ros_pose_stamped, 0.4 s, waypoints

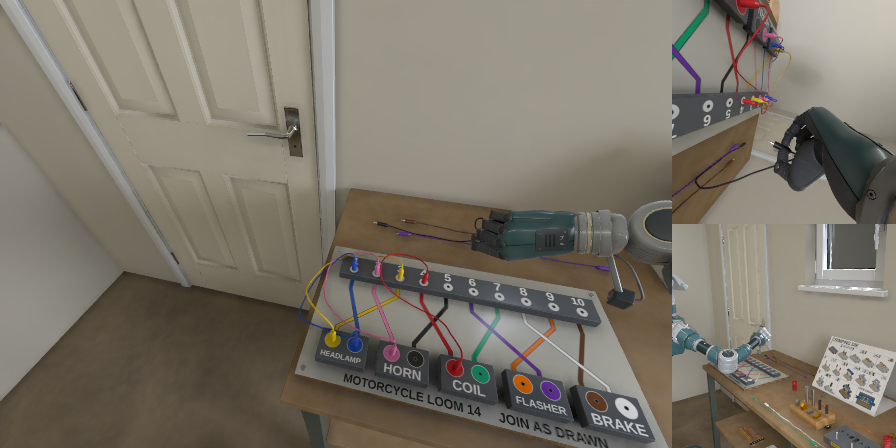R 560 -150 1009, 70 50 -50, -58 82 0, 0, tips 18 36 106, 19 55 109, 6 45 62, -10 43 56, -22 42 51. Base. Camera 133 15 1390, 70 18 -69, 24 -97 0
pose: {position: {x: 0.5603, y: -0.1501, z: 1.0092}, orientation: {x: -0.263, y: 0.826, z: 0.153, w: 0.476}}
gripper: {position: 0.0000}
thumb: {thumb_x: 0.0180, thumb_y: 0.0361, thumb_z: 0.1060}
index: {index_x: 0.0187, index_y: 0.0553, index_z: 0.1085}
middle: {middle_x: 0.0063, middle_y: 0.0451, middle_z: 0.0624}
ring: {ring_x: -0.0104, ring_y: 0.0432, ring_z: 0.0555}
little: {little_x: -0.0220, little_y: 0.0418, little_z: 0.0509}
base: {forward: 0.0000, left: 0.0000, turn_left: 0.000}

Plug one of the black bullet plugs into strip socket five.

pose: {position: {x: 0.5236, y: -0.1162, z: 0.9561}, orientation: {x: -0.294, y: 0.802, z: 0.179, w: 0.488}}
thumb: {thumb_x: 0.0185, thumb_y: 0.0415, thumb_z: 0.1036}
index: {index_x: 0.0196, index_y: 0.0503, index_z: 0.1057}
middle: {middle_x: 0.0063, middle_y: 0.0444, middle_z: 0.0631}
ring: {ring_x: -0.0106, ring_y: 0.0435, ring_z: 0.0553}
little: {little_x: -0.0215, little_y: 0.0415, little_z: 0.0513}
base: {forward: -0.0001, left: -0.0002, turn_left: 0.000}
